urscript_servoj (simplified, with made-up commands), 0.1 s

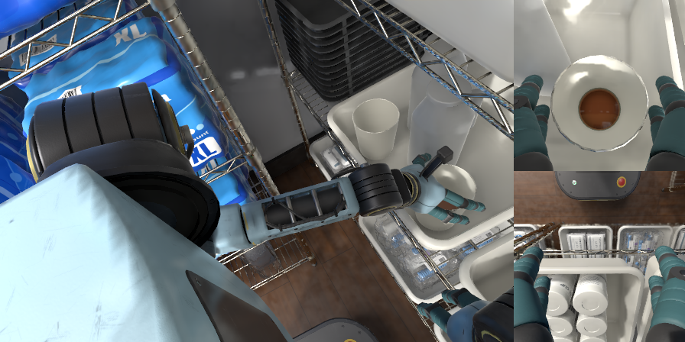R joints 55 19 -86 118 57 -98 6, 285 7 257, 0 0 -100, 0 100 0, 112, tips 19 -66 131, 19 66 131, -19 66 131, -19 -66 131. L joints -20 14 -9 108 -5 -44 112, 455 246 134, 69 3 -72, 4 -100 -1, 112, tips 19 66 131, 19 -66 131, -19 -66 131, -19 66 131. Torso joints 702. Camera 170 30 773, -2 59 -81, 88 -38 -30
right: servoj([0.9568, 0.3265, -1.5051, 2.0615, 0.9909, -1.7140, 0.1026])
right: rq_move(0)
right: set_thumb([0.019, -0.066, 0.131])
right: set_index([0.019, 0.066, 0.131])
right: set_middle([-0.019, 0.066, 0.131])
right: set_ring([-0.019, -0.066, 0.131])
left: servoj([-0.3502, 0.2505, -0.1538, 1.8865, -0.0879, -0.7617, 1.9475])
left: rq_move(0)
left: set_thumb([0.019, 0.066, 0.131])
left: set_index([0.019, -0.066, 0.131])
left: set_middle([-0.019, -0.066, 0.131])
left: set_ring([-0.019, 0.066, 0.131])
set_torso([0.702])

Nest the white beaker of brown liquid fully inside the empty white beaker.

left: servoj([-0.3357, 0.2341, -0.1572, 1.8195, -0.1010, -0.7120, 1.9481])
